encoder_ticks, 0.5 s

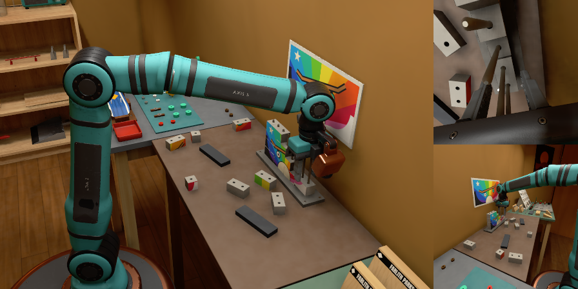R joints 31 3 99 0 77 69, 601 -319 69, 0 0 -100, 99 -17 0, 44. Camera -141 -1042 801, 45 72 -53, 85 -53 0
2396,2087,3177,2049,2928,2836,44

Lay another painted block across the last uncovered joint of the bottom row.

2397,2085,3169,2049,2938,2836,50
